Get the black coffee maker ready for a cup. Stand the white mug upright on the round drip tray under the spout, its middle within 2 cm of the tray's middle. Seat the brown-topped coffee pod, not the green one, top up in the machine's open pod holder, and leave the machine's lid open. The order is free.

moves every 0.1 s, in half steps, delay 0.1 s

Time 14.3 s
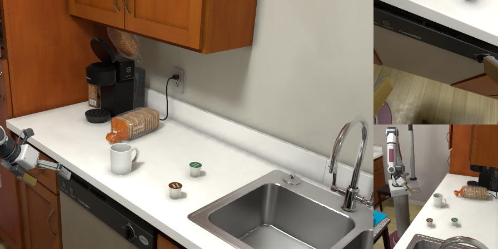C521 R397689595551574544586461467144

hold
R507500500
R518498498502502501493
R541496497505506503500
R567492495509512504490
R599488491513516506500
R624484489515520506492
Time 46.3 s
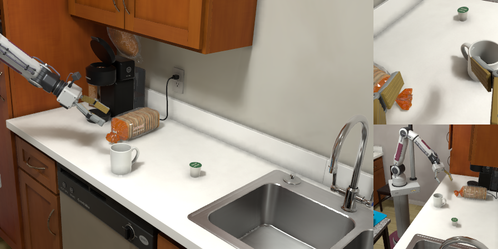C521 R431656659584555501501502400113

R541552385498528503500
R530540411499522502500
R522528437498516499500
R512516462498510499500
R507508480498506499503
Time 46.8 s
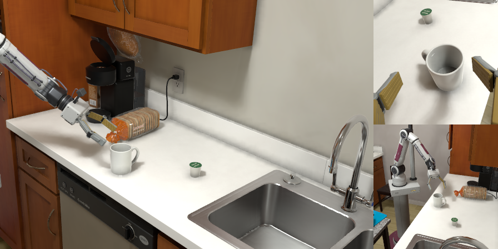C521 R438665638582556486483501401116

R503502492500502500503
R501502498500502500503
R500500500500500500503
hold
hold
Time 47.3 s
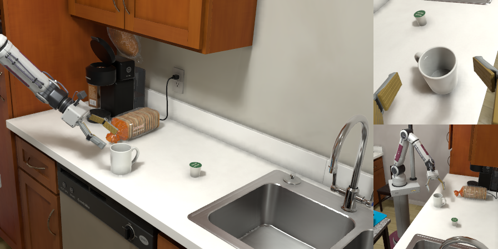C521 R439666636582555485481500402119

hold
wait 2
R506508499500500500496
R509516497500500500490
R522532493
R532546488500500500494
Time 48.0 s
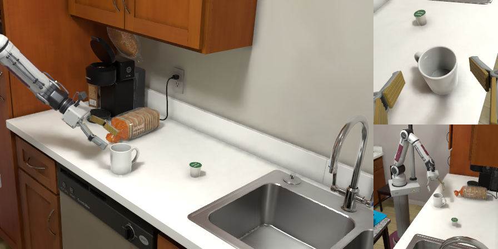C521 R440667636582555485481500402109

R541556487
R542560485
R540556489
R533548491500500500497
R526536494
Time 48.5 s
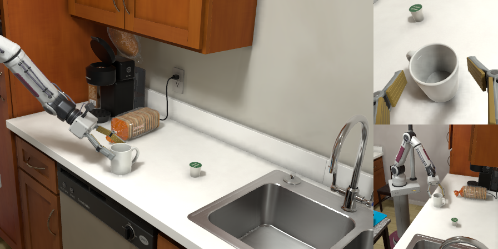C521 R447678634582555485481500402100

R517524497
R511514498
hold
hold
R500500500500500500464
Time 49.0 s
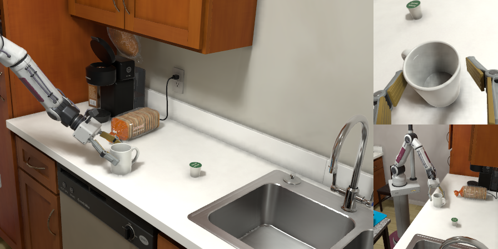C521 R450681633582555485481500402100

R500500500
hold
hold
hold
hold
hold
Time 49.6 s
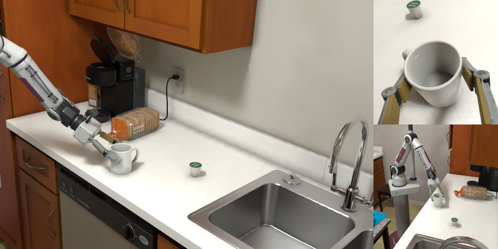C521 R450681633582555485481500402077

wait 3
R500492500
R498482503
R491464513500496500500
R483444527500492500500
R469426549500486500500
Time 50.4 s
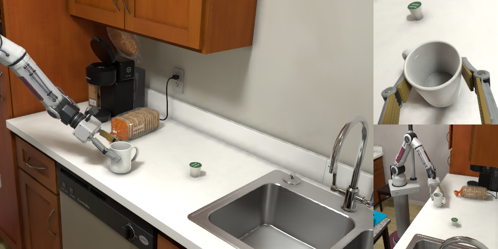C521 R449677635582556486483500402077

R454412570500480500500
R437410590500474500500
R426414607500472500500
R418426618500468500500
R412436626501468498500
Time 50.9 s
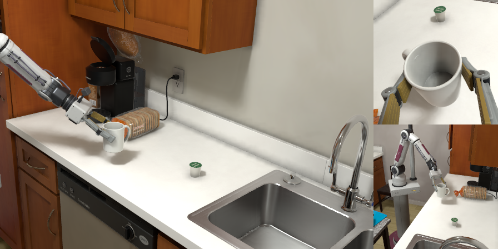C521 R438662650583556498497500400077

R410446630501466498500
R407456633501466498500
R406466635500466500500
R404474638502466501500
R404480638502466501500
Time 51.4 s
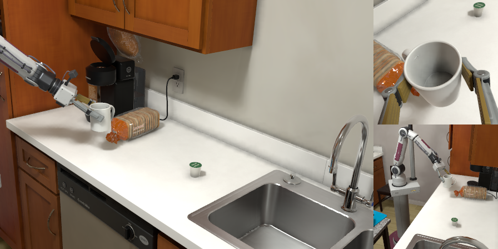C521 R421654674582556515518500402077

R403486640502466501500
R406494639500466500500
R406502642500466500500
R409512641500466500500
R409520641500466500500
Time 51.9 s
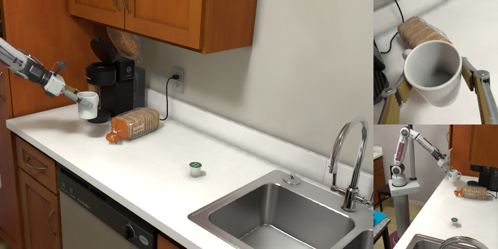C521 R406653697577556530536500407077

R413532642500466500500
R417540640502468501500
R427548632502468501500
R436554624503470500500
R450554604500474500500
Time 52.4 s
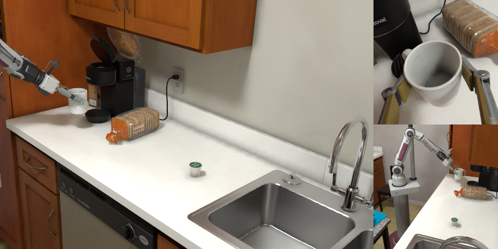C521 R391659723570556545554500416077

R462548583500478500500
R477534554
hold
hold
hold
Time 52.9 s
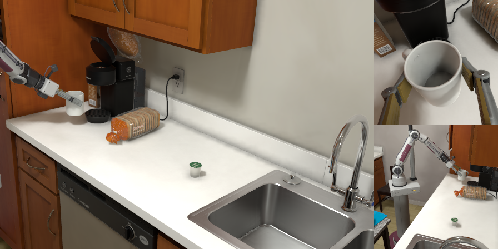C521 R385667736564556552563500423077

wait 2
R508500506
R517502514
R537504531
R556506546
R574510559
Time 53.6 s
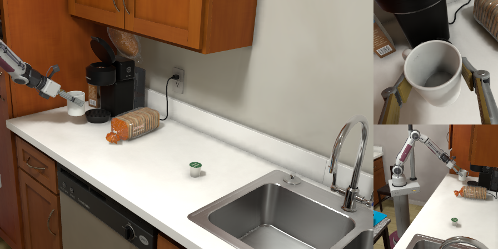C521 R386667738564556553563500423077

R582510567
R581514566
R573516560
R557518547
R540518533
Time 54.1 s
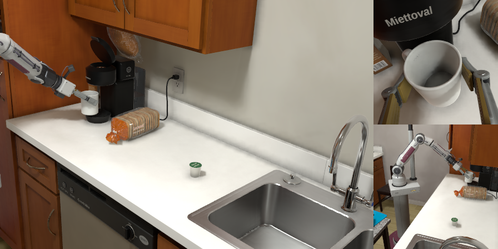C521 R400670749564557552563500423077

R523514519
R510510510
R504504505
R502504501503500500500
R500502500
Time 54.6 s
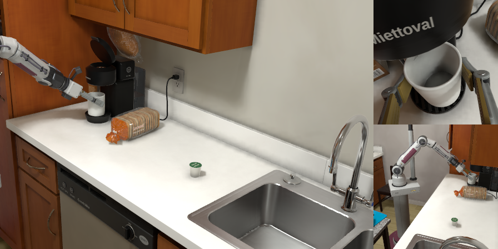C521 R405673753564556553564500423077

hold
R498498499500500500500
hold
hold
hold
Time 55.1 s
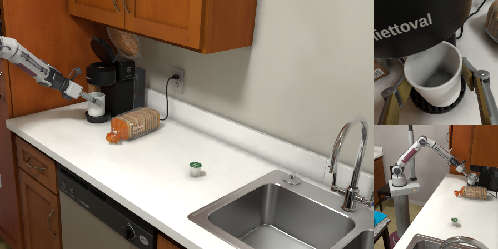C521 R405673753564556553563500423077

hold
R502500501500500500519
hold
hold
R500500500
hold
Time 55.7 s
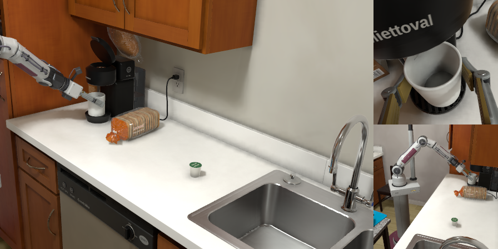C521 R406673753564556553564500423084

hold
R498502499
R492498494
R483496486500500500504
R466488472
R450482460500500500508
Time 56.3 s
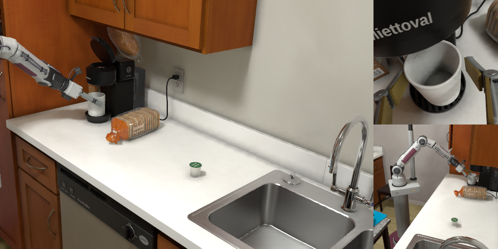C521 R404673752564556553564500423096

R431470445
R421460435500500500512
R415446429
R417440430
R431446442
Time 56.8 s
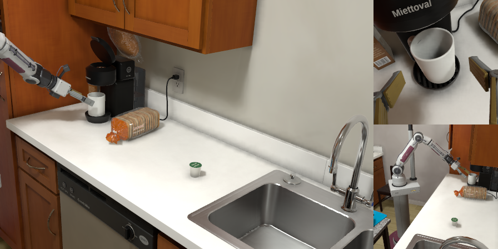C521 R393667743564555553564500423108

R448458456
R468474473
hold
hold
hold
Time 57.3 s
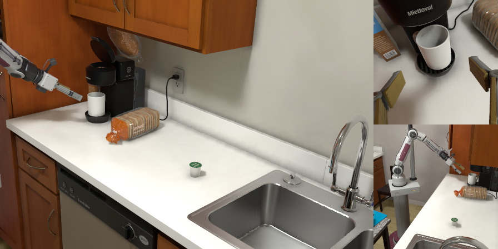C521 R383659735564555553564500423108

hold
hold
R500500500
hold
hold
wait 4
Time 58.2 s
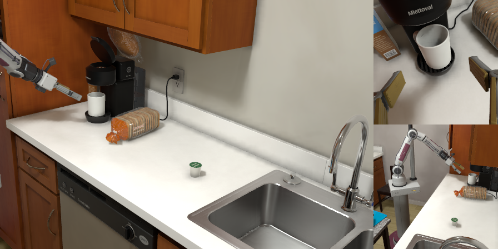C521 R383659735564556553564500423108

hold
hold
hold
hold
hold
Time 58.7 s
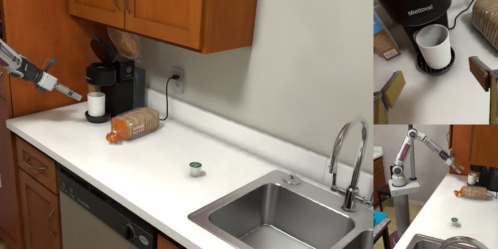C521 R383659735564556553564500423108

done
